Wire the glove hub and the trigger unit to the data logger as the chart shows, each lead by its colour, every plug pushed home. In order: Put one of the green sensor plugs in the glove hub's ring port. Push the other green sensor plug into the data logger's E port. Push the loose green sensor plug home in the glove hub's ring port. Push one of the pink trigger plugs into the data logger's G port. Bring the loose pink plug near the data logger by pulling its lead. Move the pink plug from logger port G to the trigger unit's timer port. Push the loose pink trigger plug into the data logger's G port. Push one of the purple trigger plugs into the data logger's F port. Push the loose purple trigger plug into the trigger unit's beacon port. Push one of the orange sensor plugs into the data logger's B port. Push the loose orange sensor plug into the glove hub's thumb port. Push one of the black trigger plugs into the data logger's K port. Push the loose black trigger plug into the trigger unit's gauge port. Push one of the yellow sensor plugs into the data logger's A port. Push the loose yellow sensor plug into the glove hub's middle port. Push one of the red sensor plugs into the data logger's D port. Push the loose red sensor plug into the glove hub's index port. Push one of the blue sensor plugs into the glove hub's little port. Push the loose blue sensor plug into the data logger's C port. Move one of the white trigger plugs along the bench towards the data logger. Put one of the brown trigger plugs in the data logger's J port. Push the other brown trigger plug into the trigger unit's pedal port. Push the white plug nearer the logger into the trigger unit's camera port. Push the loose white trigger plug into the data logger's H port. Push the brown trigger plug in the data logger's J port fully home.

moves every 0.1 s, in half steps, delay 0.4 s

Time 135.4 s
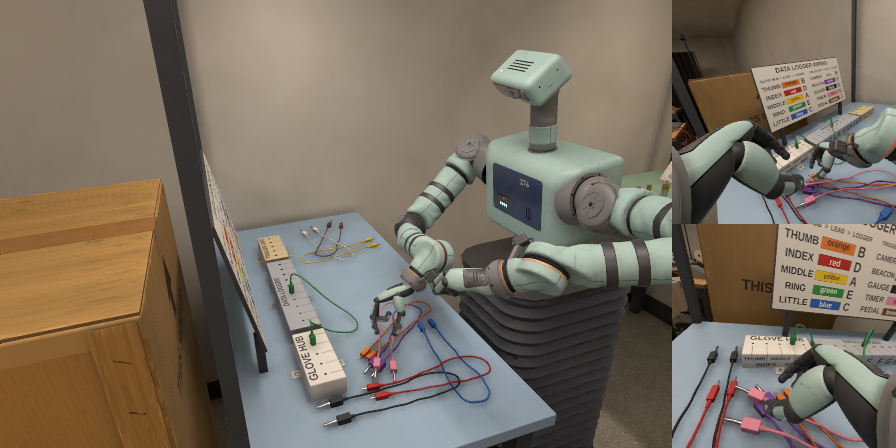C524 R519657456486582445403500526015t512520604i513559605m505537563e549636548 L548619433481577561598521503014t513480604i513442605m505464562e648577388

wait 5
B501501500
B507507500
B517517499
B527526499
B534532499
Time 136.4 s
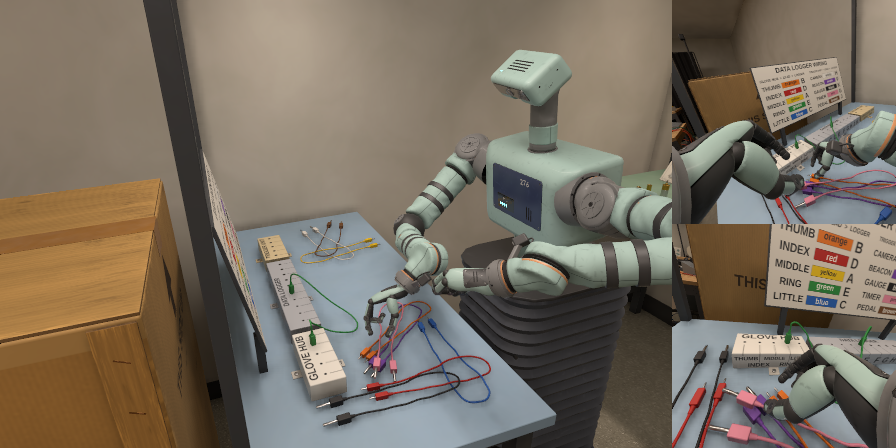C524 R517658457485583446404500527015t512520604i513559605m505537563e549636548 L548619433481577561598521503014t513480604i513442605m505464562e648577388

B534532499
B528527499
B518518499
hold
hold
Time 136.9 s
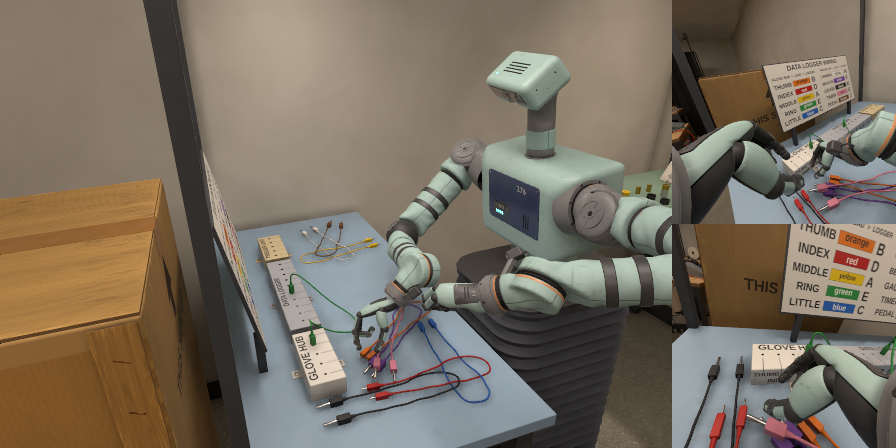C524 R506659439485583447404500527015t512520604i513559605m505537563e539636530 L537619415482577561598521503014t513480604i513442605m505464562e637577370

hold
hold
hold
hold
hold
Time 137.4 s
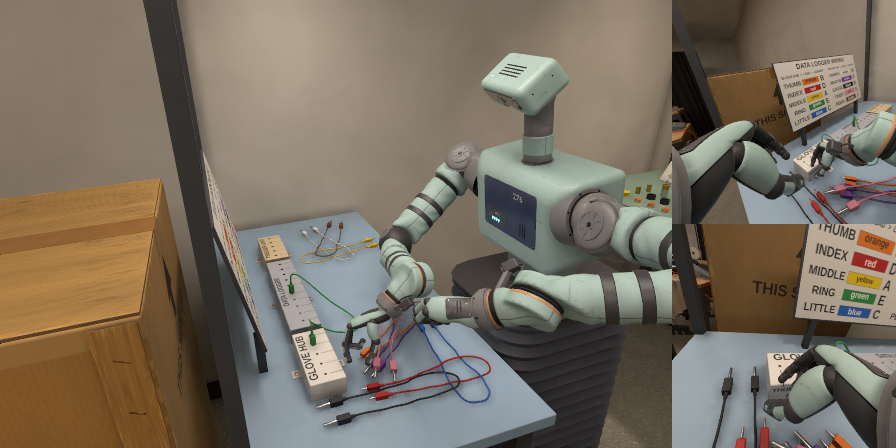C524 R505658436484583446404499527015t512520604i513559605m505537563e536637526 L535618412481578560598522503014t513480604i513442605m505464562e635576365

hold
hold
hold
R505484507
R508466514498500501500
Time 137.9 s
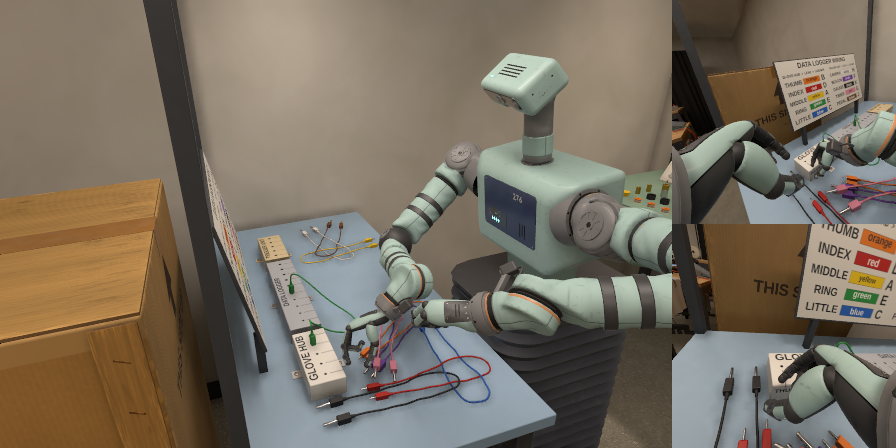C524 R504659434484583446404500527015t512520604i513559605m505537563e536636525 L534619410481577561598521503014t513480604i513442605m505464562e634577365

R516444528494500500500
R526432543492500501500e501512523
R533446558491500504500e504522537
R533472564490500502500e512532549
R531514561492500501500e514536559
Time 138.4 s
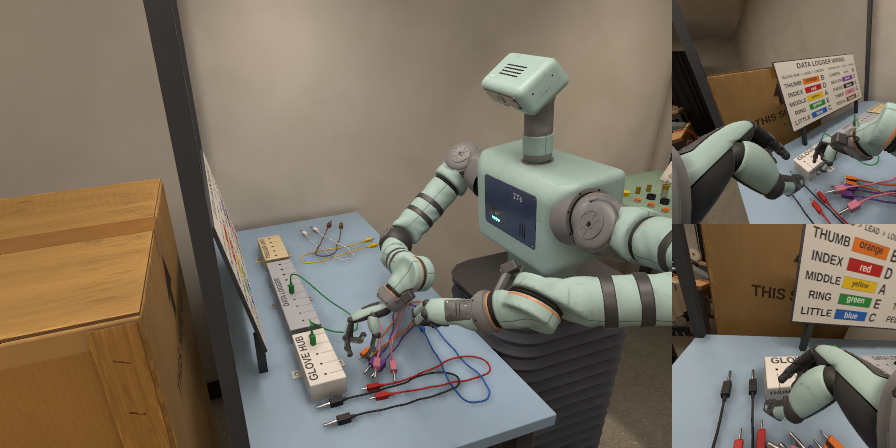C524 R506652437485582444404500527015t512520604i513559605m505537563e537638527 L534619410482577561598521503014t513480604i513442605m505464562e634577365

R527550550493502503500e525540561
R520566537494500502500e541546552
R516564528e545542540
R510548520498500501500e528526527
R507528512e511510517
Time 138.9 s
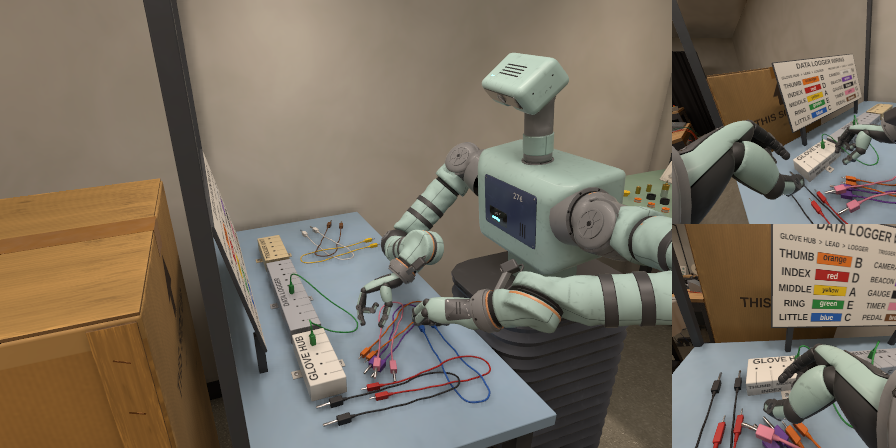C524 R514650452482576438404500527015t512520604i513559605m505537563e541647542 L534619411481577561598521503014t513480604i513442605m505464562e634577365

R505514507
hold
hold
hold
hold
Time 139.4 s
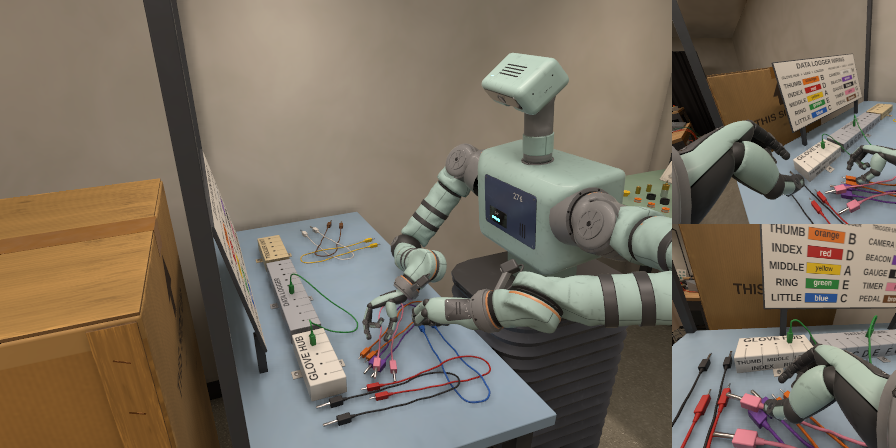C524 R516662456482575436404500527015t512520604i513559605m505537563e547653549 L534619411481577561598521503014t513480604i513442605m505464562e634577365

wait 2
R499504492498498501500
R496512480494496500500
R496522469490494502500
R496528465490494502500
R496528474493494503500
R499526487e512508497
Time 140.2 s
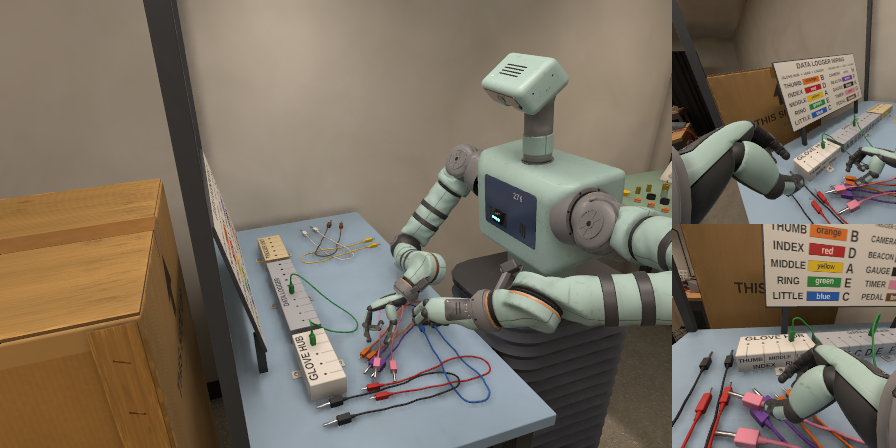C524 R516663454483574434403500526015t512520604i513559605m505537563e546652548 L534619411481577561598521503014t513480604i513442605m505464562e634577365

R502518499e517512499
R503508501497500499500
R501504502
R501500502500500500500
hold
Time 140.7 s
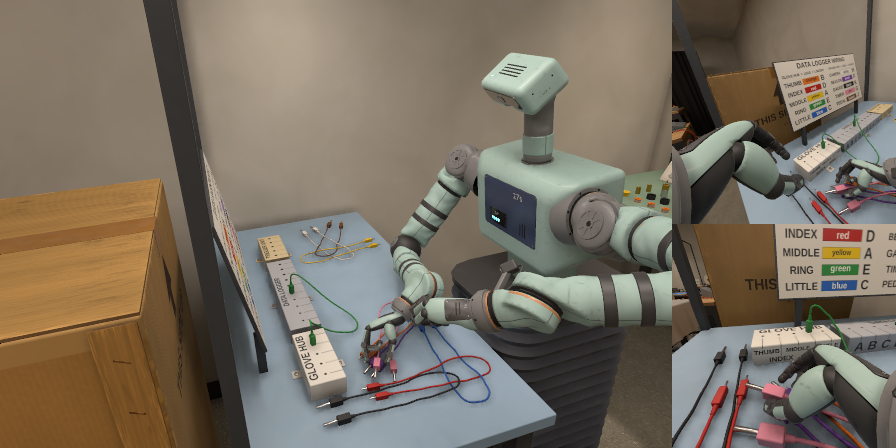C524 R515671448484570430402500522015t512520604i513559605m505537563e547653547 L534619411481577561598521503014t513480604i513442605m505464562e634577365

hold
Rt500503500i500498500
Rt500505500i500495500
hold
Rt500504500i500495500
Rt500504500i500495500
Rt500504500i500495500
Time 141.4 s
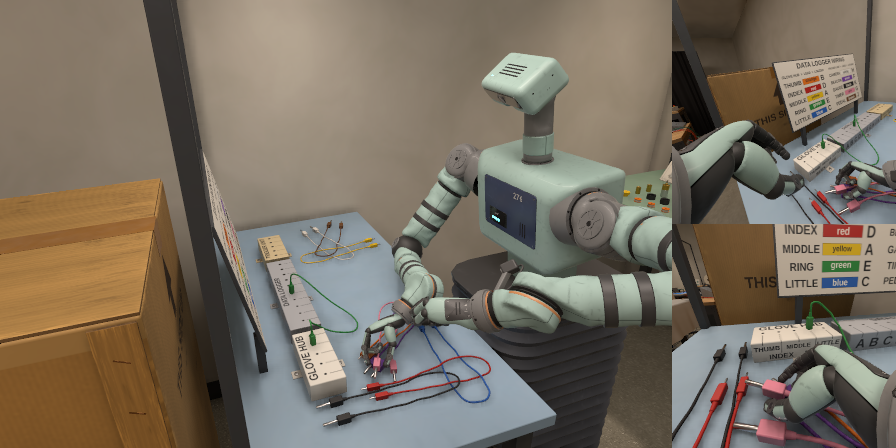C524 R515672447484570430402500522013t513522604i513558605m505537562e548653547 L534619411481577561598521503014t513480604i513442605m505464562e634577365

Rt500504500i500495500
Rt500501500i500498500
Rt501511497i502488496m500500499
Rt502522491i504479490m500500497
Rt504528486i506473485
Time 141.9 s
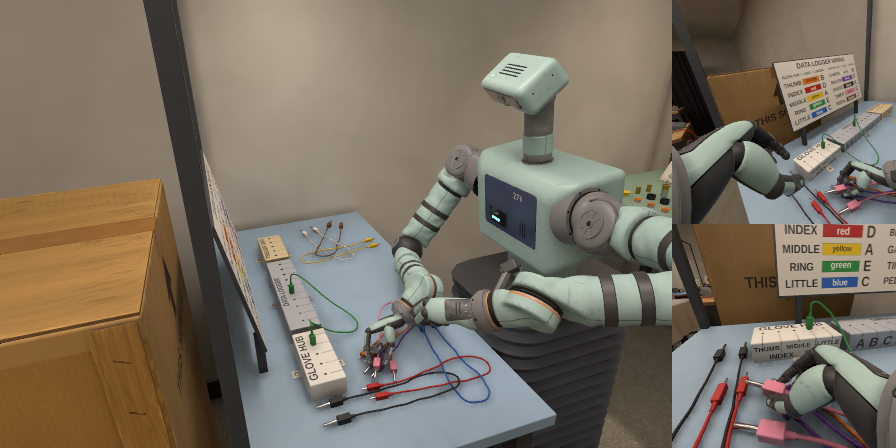C524 R515672447484570430402500522005t513526605i513552606m505537562e548653547 L534619411481577561598521503014t513480604i513442605m505464562e634577365

Ri505474486m500500497
Rt503528487i505473486m500500497
hold
Rm500500497
hold
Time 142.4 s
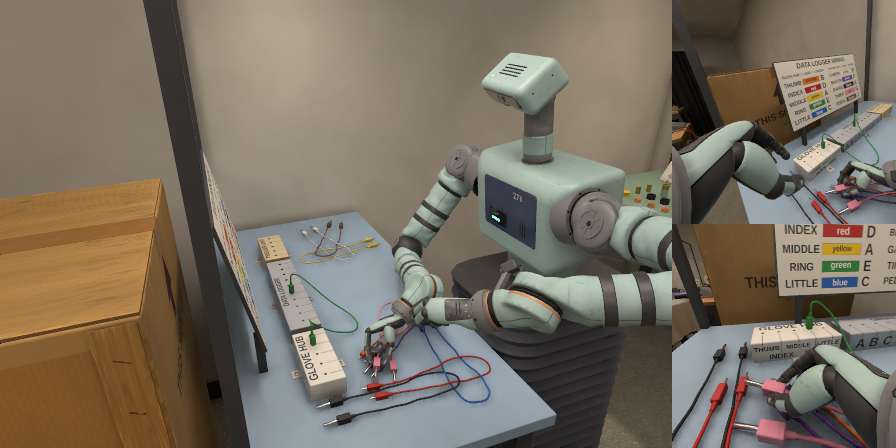C524 R515672447484570430402500522002t513528604i513549605m505537560e548653547 L534619411481577561598521503014t513480604i513442605m505464562e634577365

hold
R502490504t504528487m500500498
R502480504
R501466502
R500454504m500501498
R501452517504496498500e487492505
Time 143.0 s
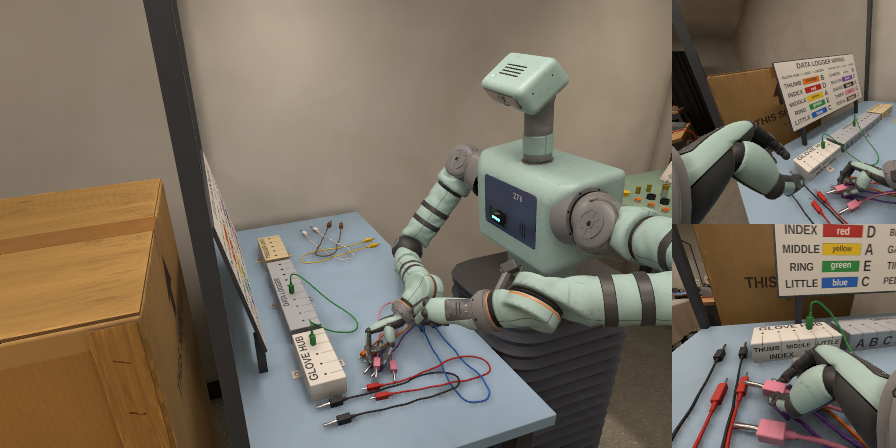C524 R515671447484570430402500522002t512529604i513550605m506537556e548653547 L534619411481577561598521503014t513480604i513442605m505464562e634577365

R499454535508490499500e479486522
R497456560514484498500e475484545
R497460581523478497500e470478564
R498462594525474498500e468468576
R497462597526474500500e469460582
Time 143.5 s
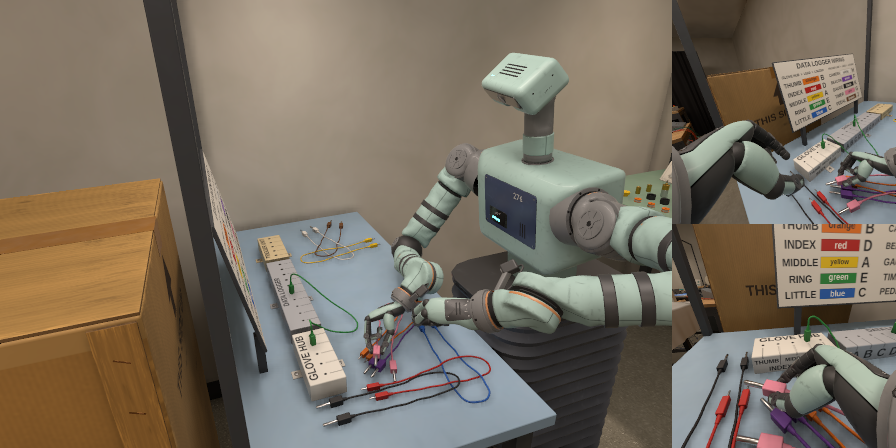C524 R515661450487571431402500519002t512529604i513550605m506538553e545652549 L534619410481577561598521503014t513480604i513442605m505464562e634577365

R497464597528472499500
R497464597528472499500
R495464599527472502500
R495464599528474504500
R493468598530478505500t505527487
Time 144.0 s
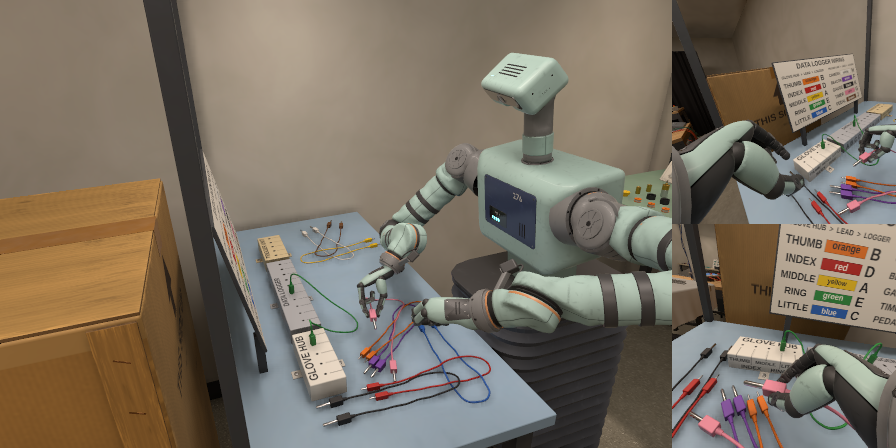C524 R514652474501584446400499497002t512529604i514550605m506538553e538643570 L534619411481577561598521503014t513480604i513442605m505464562e634577365

R486474597531480507500
R479480595532484509500
R475484597534490510500
R475486597534492510500
R474488595535492512500
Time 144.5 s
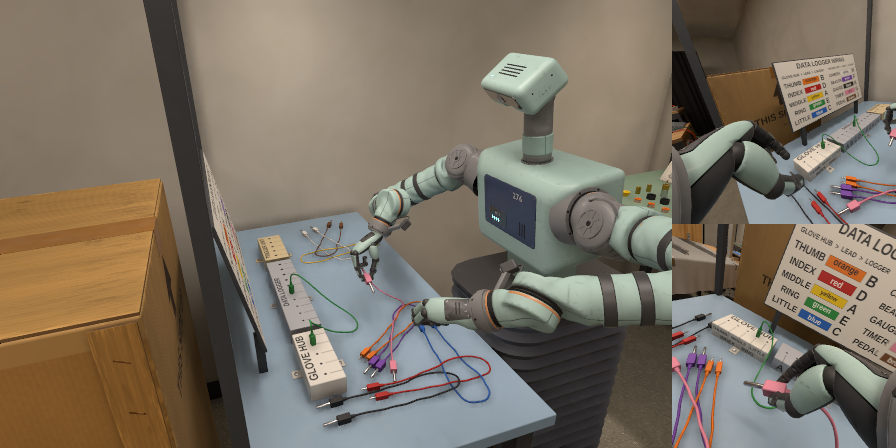C524 R513644501507596472403499474002t512529604i514550605m506538553e536625593 L534619411481577561598521503014t513480604i513442605m505464562e634577365

R472488596533492512500
R472488596533492512500
R474488595534492514500e541454542
R474488595534492514500e544456538
R474488595532492515500e549450536
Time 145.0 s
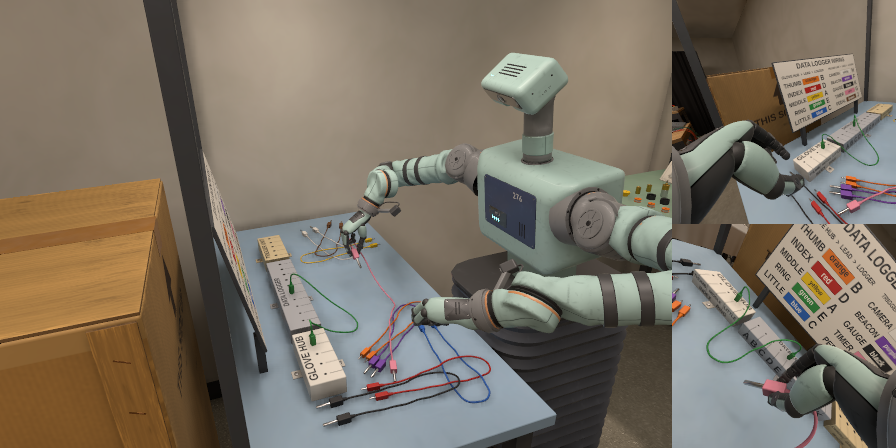C524 R505640529498600503407500464002t512529604i514550605m506538553e544608610 L534619411481577561598521503014t513480604i513442605m505464562e634577365

R474490595532492515500
R477490592530492516500t505527487
R479490586528494516500
R484492565522494512500
R491494541514496507500
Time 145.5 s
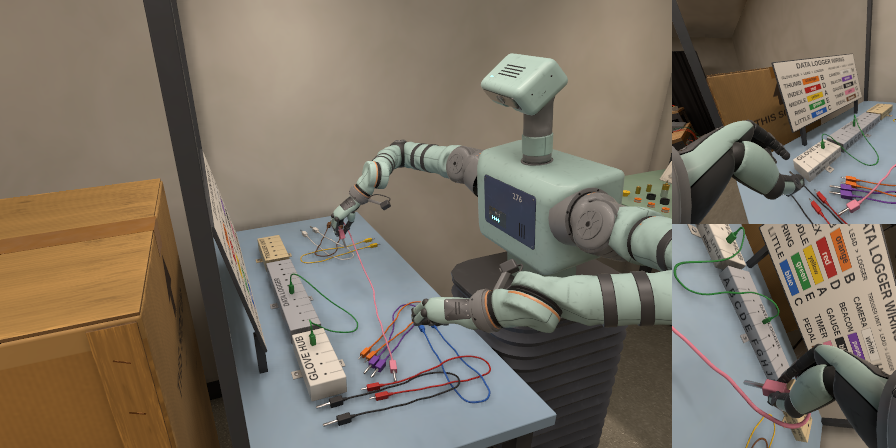C524 R497638556484593533410500456002t513529604i514550605m506538553e558593621 L534618411481577561598521503014t513480604i513442605m505464562e634577365

R497494519508498503500
R500496506503500501500
hold
hold
hold
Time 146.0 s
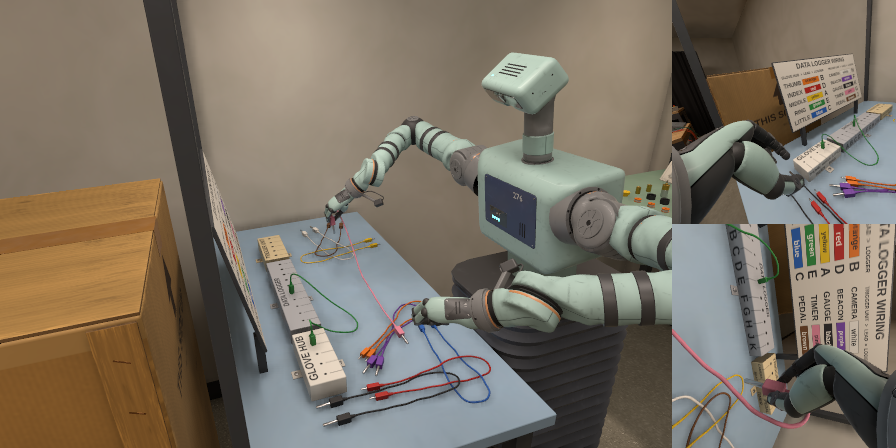C524 R492636574472582549413500451002t514529604i514550605m506538553e565578623 L534619411481577561598521503014t513480604i513442605m505464562e634577365

hold
hold
R504496500
hold
R504498500
hold
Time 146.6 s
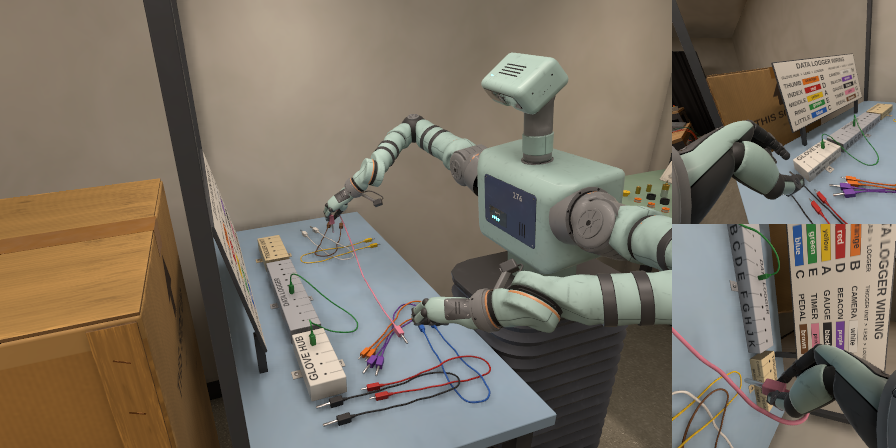C524 R492636574472582550413500451002t514529604i514550605m506538553e565578623 L534619411481577561598521503014t513480604i513442605m505464562e634577365

hold
hold
B500493500
B500480500
B500466501
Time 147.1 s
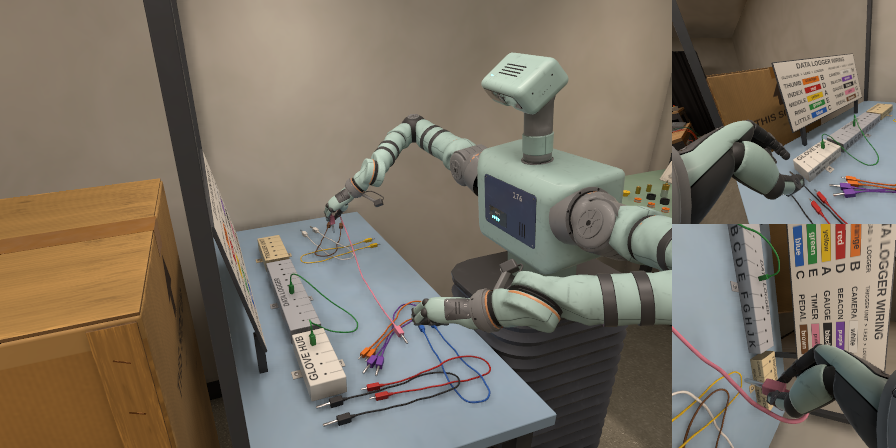C524 R492636574472582550413500451002t514529604i514550605m506538553e565578623 L534619411481577561598521503014t513480604i513442605m505464562e634577365

B500455501
Rt502528487i505472485 B500447501
B500442501
B500441500
B500445500
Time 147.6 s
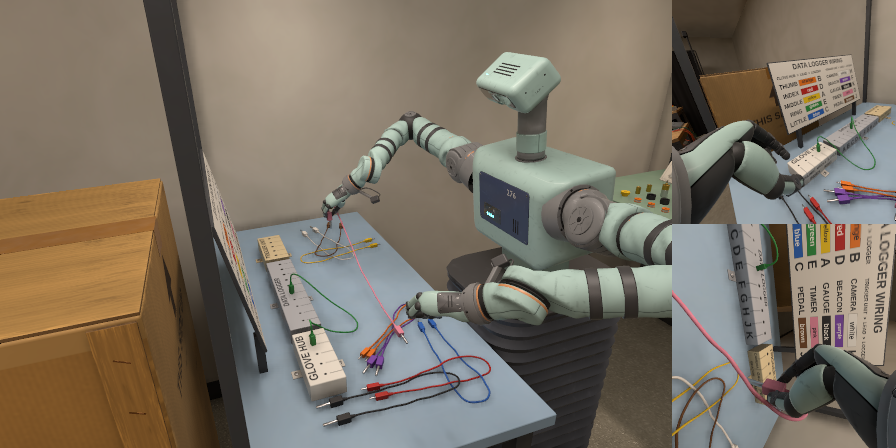C524 R488636586472582550413500451002t514529604i513550605m506538553e561578636 L531619423481577561598521503014t513480604i513442605m505464562e630577378

B500453501
B500462501
B500475500
B500489500
hold
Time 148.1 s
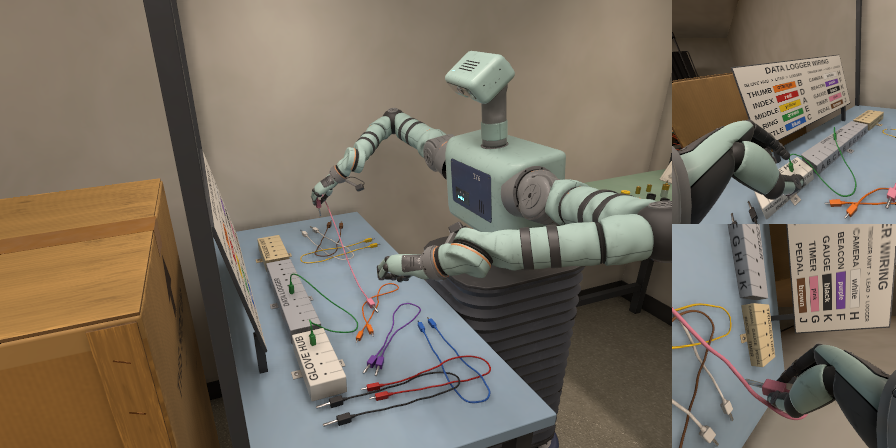C524 R479637617472582549413500451002t513529604i514550605m506538553e552578665 L522618454481578560598521503014t513480604i513442605m505464562e622577407

hold
hold
hold
hold
hold
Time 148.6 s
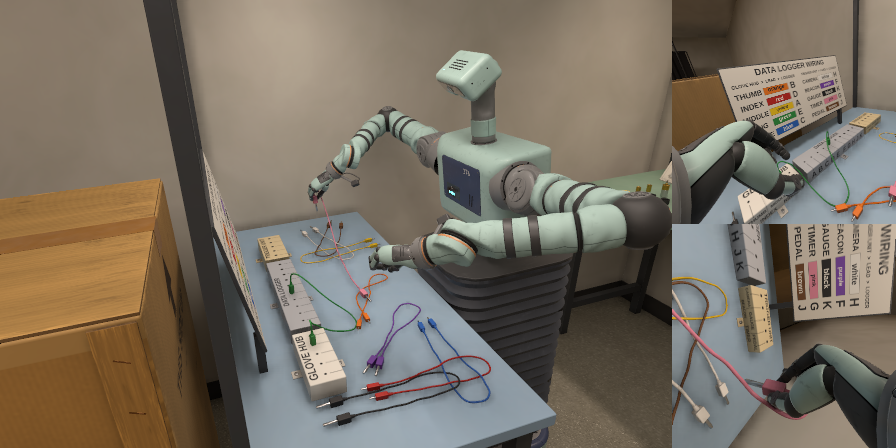C524 R477636622472582550413500451002t513529604i514550605m506538553e550578671 L520619459481577561598521504014t513480604i513442605m505464562e620577414

hold
hold
R504496483500496500500
R503500464500492500500
R502504436500486500500
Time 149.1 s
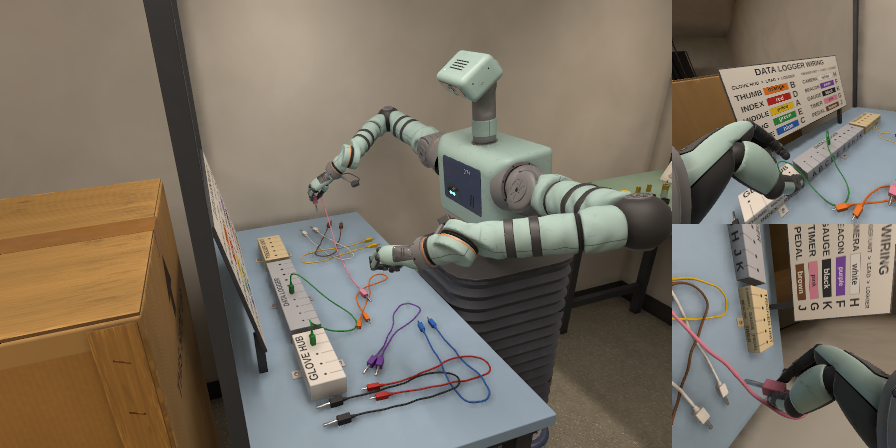C524 R477636622472582549413500451002t513529604i514550605m506538553e550578671 L520618459481577560598521503014t513480604i513442605m505464562e620577414

R502506410500478500500
R502506393500474500500
R502506389500474500500
R501504387498474501500
R502504389498474501500
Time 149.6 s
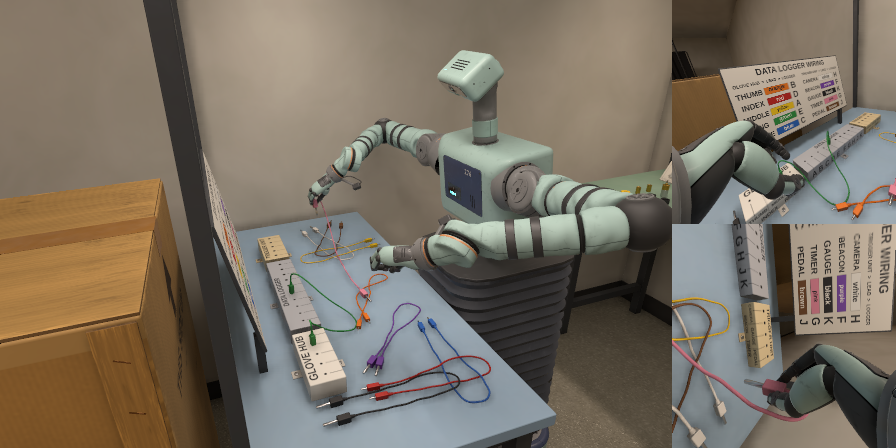C524 R477637608467582546419500442002t513529604i514550605m506538553e542595669 L520619459481577561598521503014t513480604i513442605m505464562e620577413

R503506391498474501500
R501506392498474501500
R497506398498474501500
R491508404501476502500
R481512417502476504500
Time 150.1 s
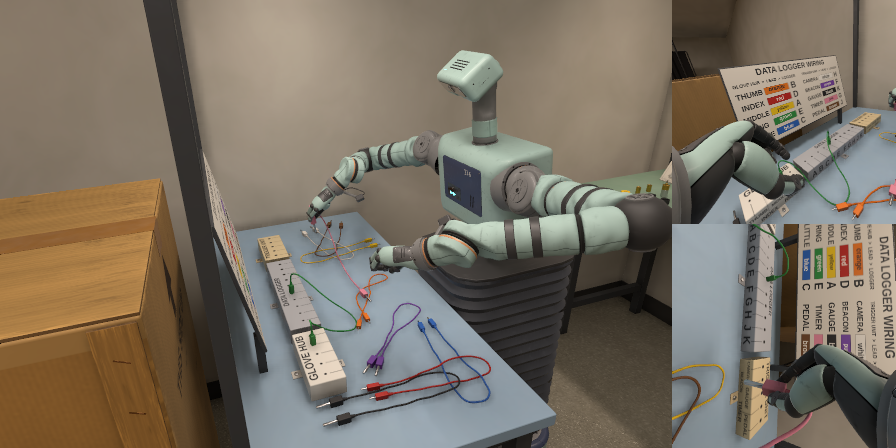C524 R476639576456582537436500423002t513529604i514550605m506538553e523615650 L520619459481577561598521503014t513480604i513442605m505464562e620577413

R469516430500478504500
R463516442500480504500
R459518448500480506500
R457518448499480507500
R459518452499482507500
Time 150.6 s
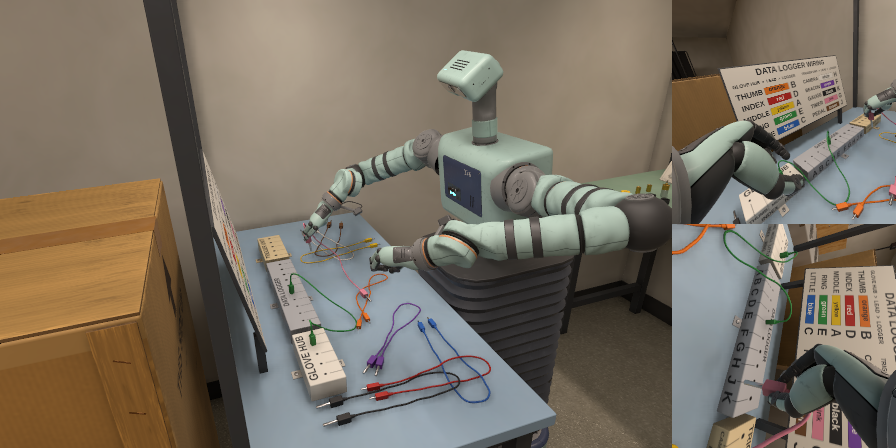C524 R471643550447580528455501411002t512529604i514550605m506538553e514622631 L520619459481577561598521503014t513480604i513442605m505464562e621577414

R464518465500486504500
R471518477499490503500
R481514491
R490508502
R497504503
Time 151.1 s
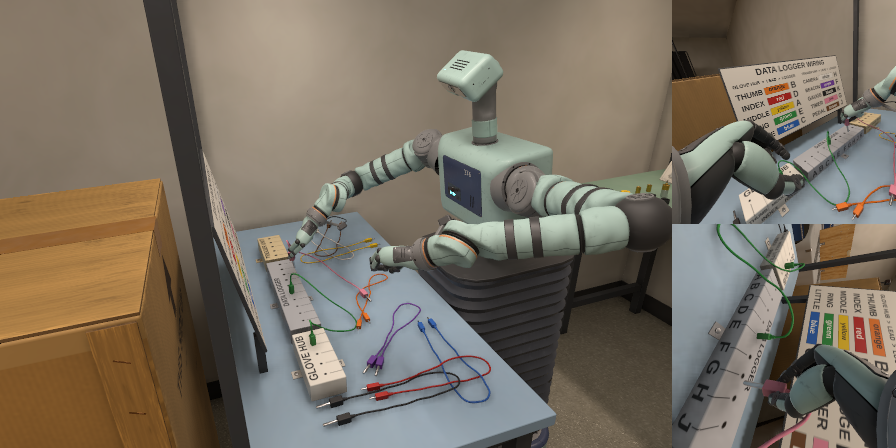C524 R460648535439577519471501404002t512529604i514550605m506538553e510623620 L520619459481577561598521503014t513480604i513442605m505464562e621577414

hold
hold
Rt505528487i505472485
hold
hold
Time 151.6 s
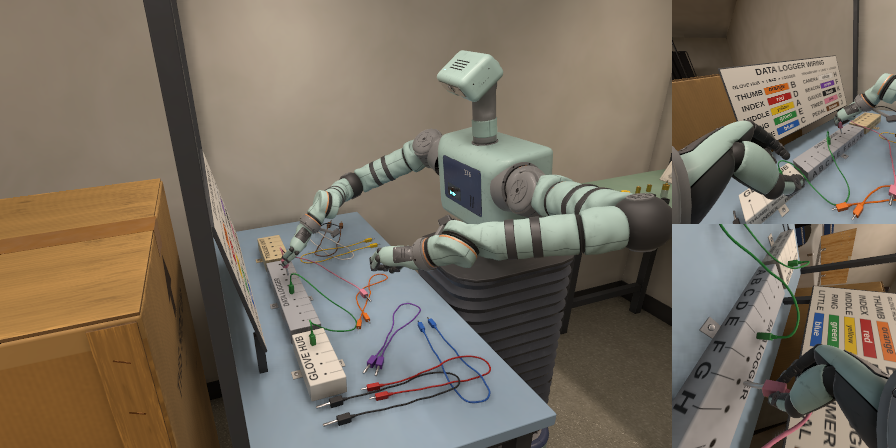C524 R457651533438577517473500404002t512529604i514550605m506538553e510624618 L520619459481577561598521503014t513480604i513442605m505464562e621577414

R502496504
hold
hold
hold
hold
hold
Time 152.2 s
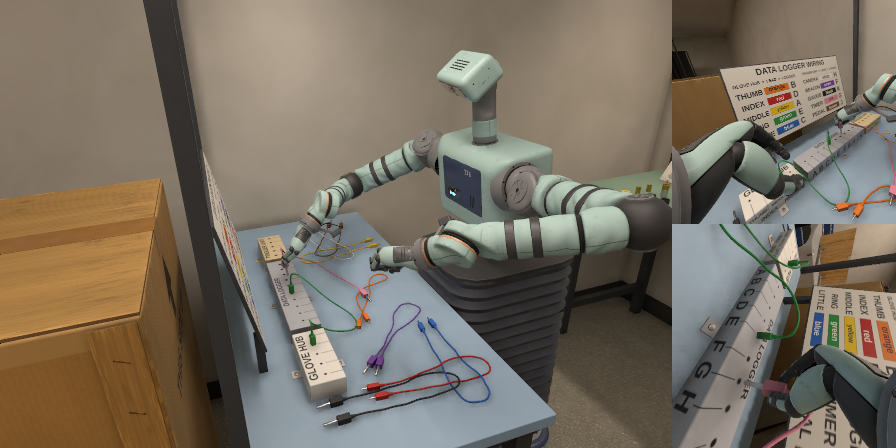C524 R457651533438577517473500404002t512529604i513550605m506538553e510624618 L520619459481577561598521503014t513480604i513442605m505464562e621577414

R500496504
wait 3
R503502503498498505500
R505504502497498510500
R503506503496500512500
R504510505495502513500
R502508504495500509500
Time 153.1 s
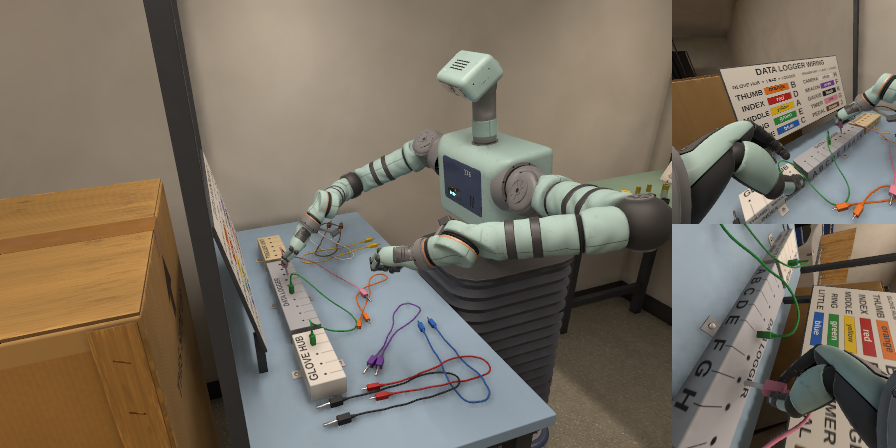C524 R457651534437576516473499404002t512529604i513550605m506538553e511625619 L520619459481577561598521503014t513480604i513442605m505464562e621577414

R498506501
R497504499501500502500
R497504499
R501506502
R503506503
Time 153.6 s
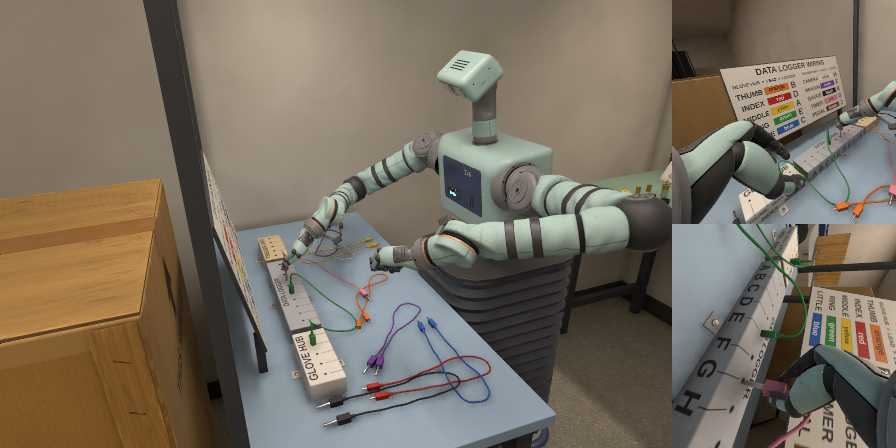C524 R457654534431571514474493404002t512529604i513550605m506538553e513629621 L520619459481577561598521503014t513480604i513442605m505464562e621577414

hold
hold
hold
hold
hold
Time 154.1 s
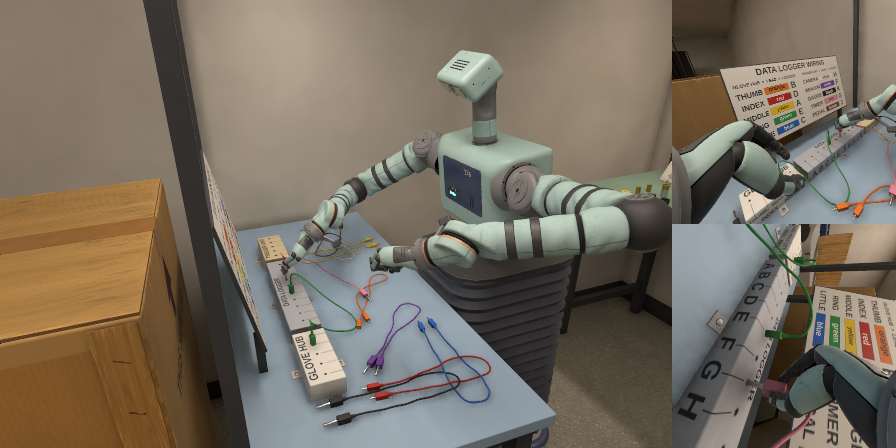C524 R457656534431571514474494404002t512529604i513550605m506538553e514630620 L520619459481577561598521503014t513480604i513442605m505464562e621577414

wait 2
R501502502t507533482i507468481
R503508501t506534481i507467480
R503512503
R502514506t506534481
R502516506t507534481
R500518504
R500520504
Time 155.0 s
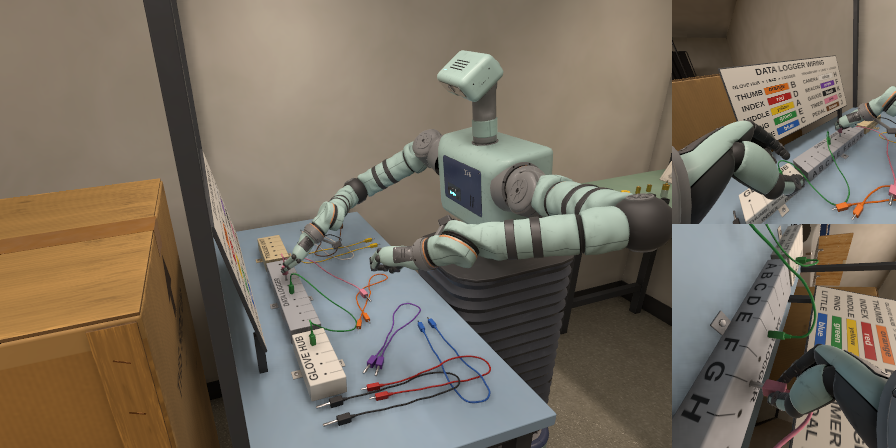C524 R457657534431570514474494404002t512529604i513550605m506538553e514630620 L520619459481577561598521503014t513480604i513442605m505464562e621577414

R500522506
R500524506
R500520504
hold
R500510504
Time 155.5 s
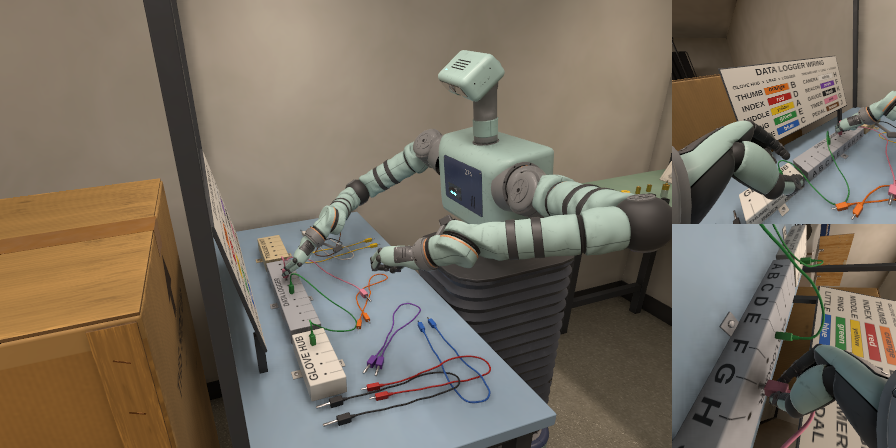C524 R457661534430570514474493404002t512530604i513550605m506538553e515632620 L521619459481577561598521503014t513480604i513442605m505464562e620577413

hold
hold
R500506504
R500502504
R501496502
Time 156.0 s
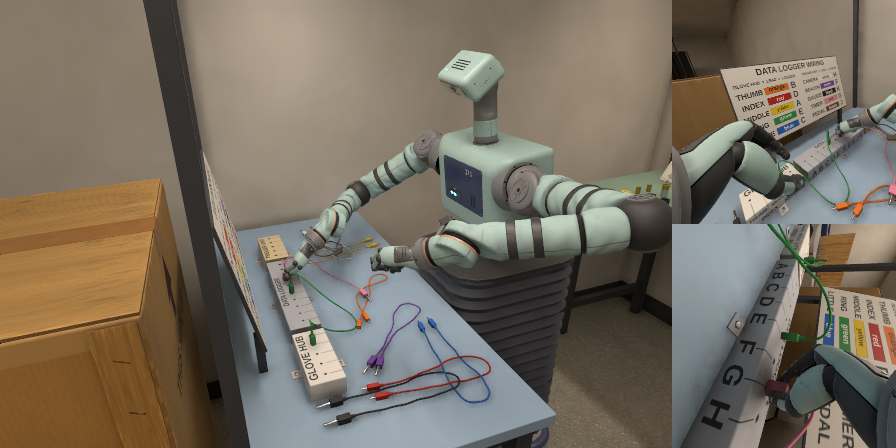C524 R457662534430570514474493404002t511530603i513550605m506538553e516633620 L520619459481577561598521503014t513480604i513442605m505464562e620577413

R503490501
R503488501
R503486501
hold
hold
hold
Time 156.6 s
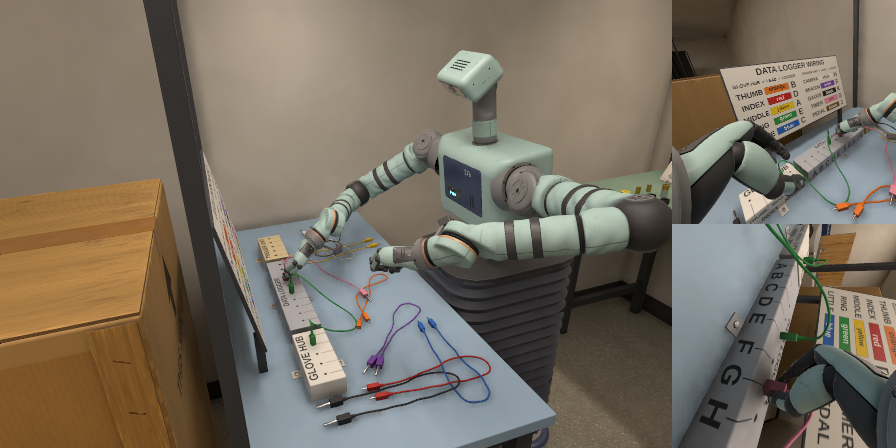C524 R457662534431571515474494404002t513529604i513550605m506538553e515632620 L520619459481577561598521503014t513480604i513442605m505464562e621577414

hold
hold
hold
Ri507466479
hold
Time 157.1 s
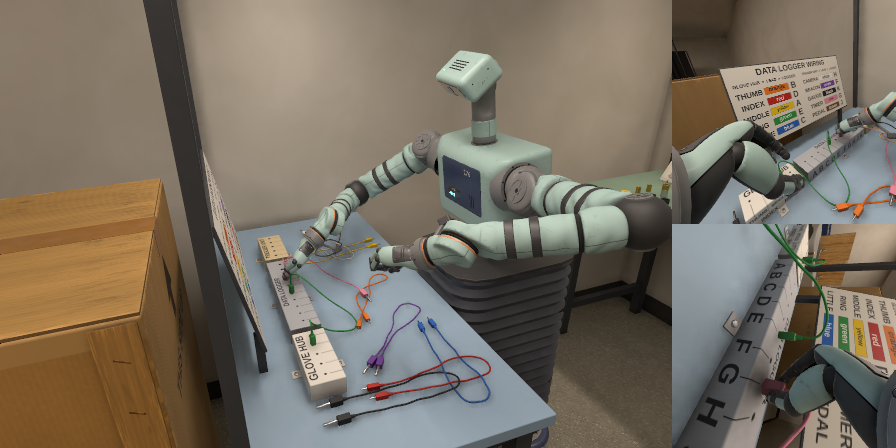C524 R457661534431571515474494404002t515529604i514549605m506538553e515632620 L520619459481577561598521503014t513480604i513442605m505464562e621577414

hold
Rt501519493i503481492
Rt500501500i500501500
Rt500499500
Rt500499500i499502500
Rt500499499
Rt500498499i500502499
Rt499494499i500506499m500499503
Rt498494500
Rt498496500i499504500m500498506
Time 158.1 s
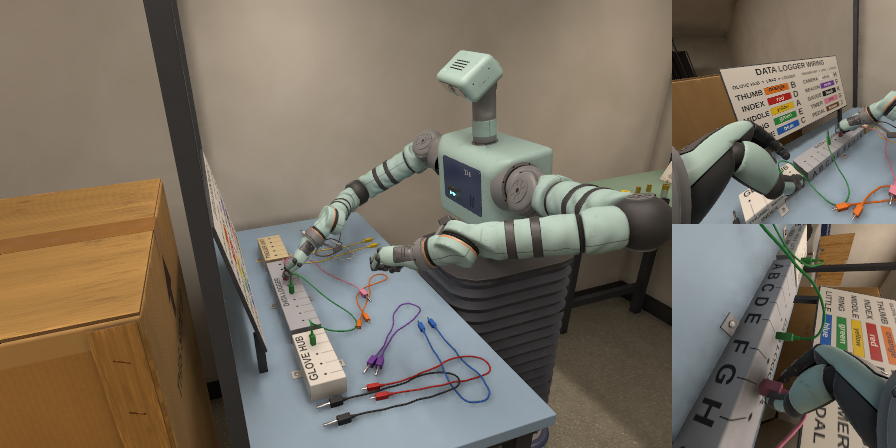C524 R457660534431571514474494404006t515526604i513552606m506538553e515632620 L520619459481577561598521503014t513480604i513442605m505464562e621577414

Rt498499501m500499506
Rm500500505
Rm500500502
Rm500500502
R499498503m500500502
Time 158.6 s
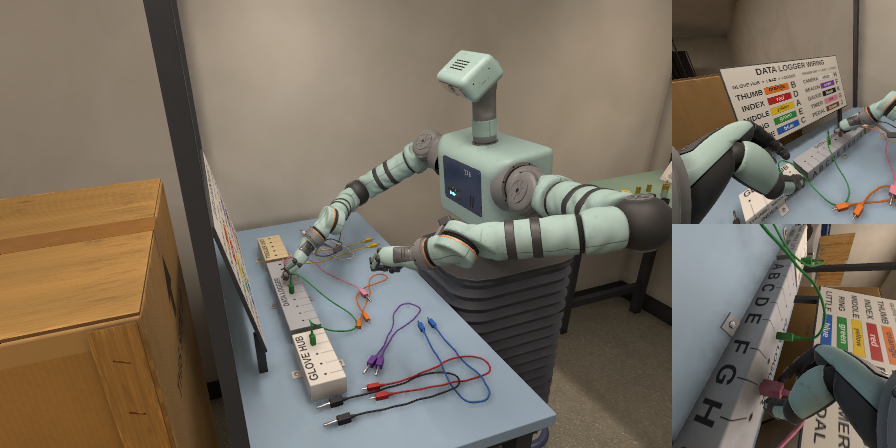C524 R457660534431571514474494404014t513521604i513558605m506536559e515632620 L520619459481577561598521503014t513480604i513442605m505464562e621577414

R501496502499500498500
R501494502500498496500
R501494502503496492500
R502496499504494490500
R503494501504494490500
R501494502503494492500
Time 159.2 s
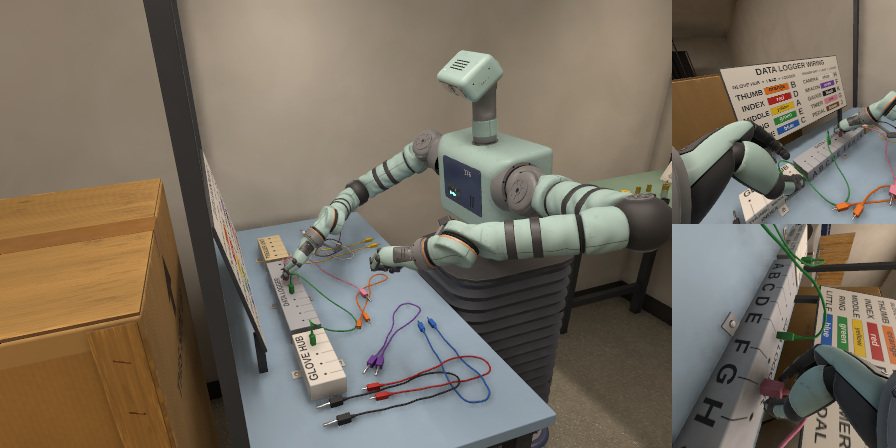C524 R457660534432572514474494404013t513521605i513558605m506536562e515631620 L520619459481577561598521503014t513480604i513442605m505464562e621577414

R501496502502496495500
hold
hold
Rt500503500i500498500
Rt500506500i500496500
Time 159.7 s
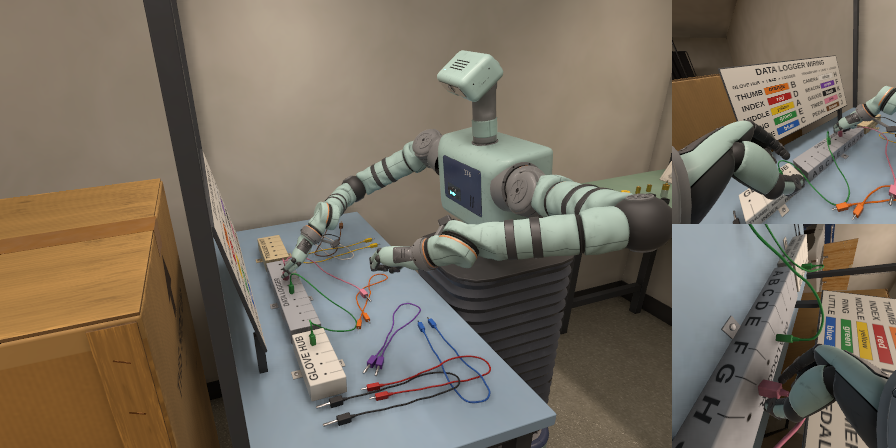C524 R457660533437576514478500402013t513521605i513558605m506536563e512627620 L520619459481577561598521503014t513480604i513442605m505464562e621577414

hold
Rt500505500i500496500
Ri500496500
Rt500500499i500496500
Ri501496500
hold
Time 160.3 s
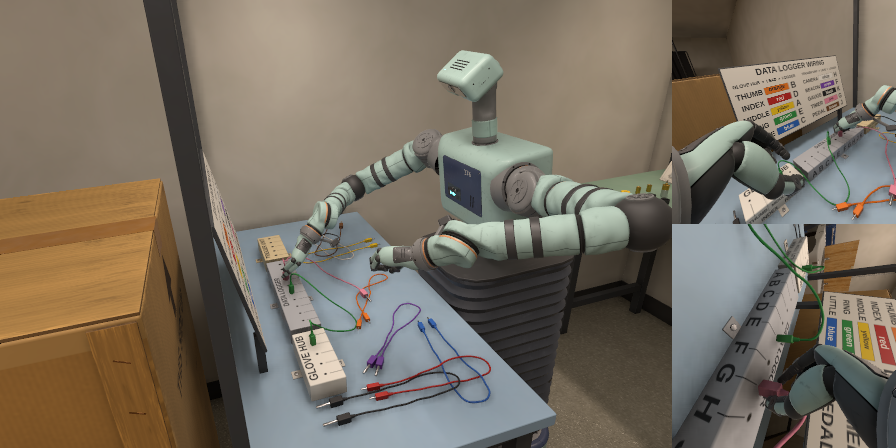C524 R457660533437577514479500402007t513525605i513555605m506536563e512627620 L520619459481577561598521503014t513480604i513442605m505464562e621577414

Rt501512497i502491497m500501499
Rt502523492i503481492m500500497
Rt504531487i505474487
Rt503529487i505475487m500500497
Rm500500497
hold
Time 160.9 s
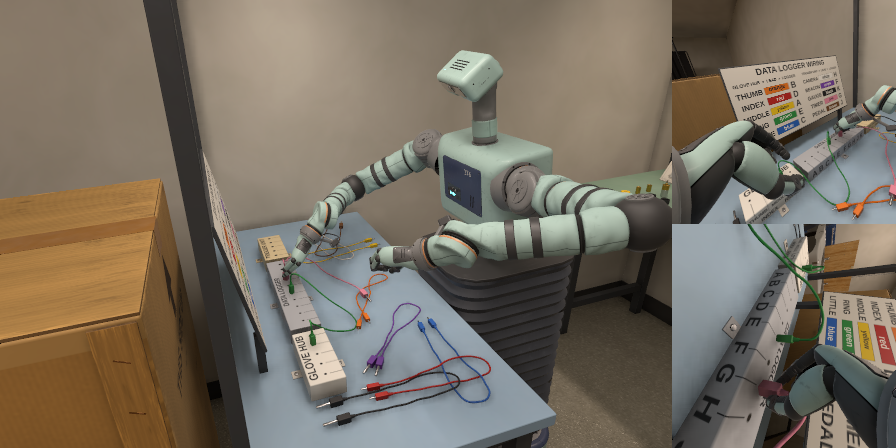C524 R457660533437577514479500402004t513527604i514550605m506536562e512627620 L520619459481577561598521503014t513480604i513442605m505464562e621577414

Rm500500497
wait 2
R501502502t505532483i507470482m500500497
R502508504t505533482i507469481
R502512506
R500516504m500501499
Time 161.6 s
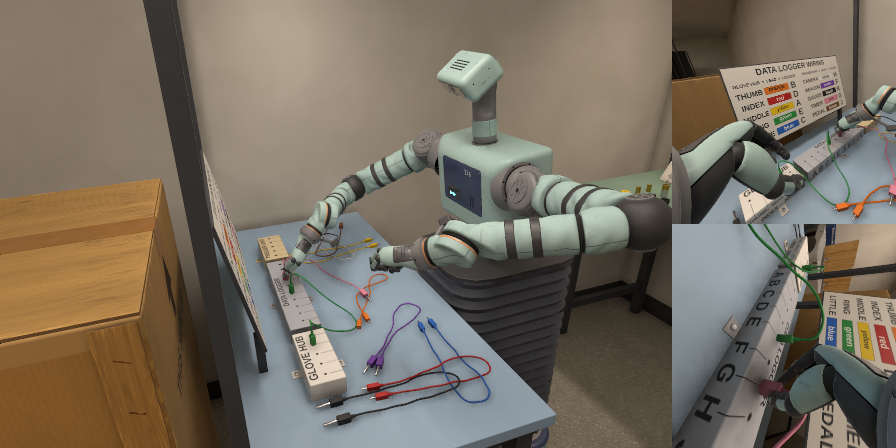C524 R457660534437577514479500402002t513529604i513550605m506537556e512627620 L520619459481577561598521503014t513480604i513442605m505464562e621577414

R500514504m500501499
hold
hold
R500508504
R500504504
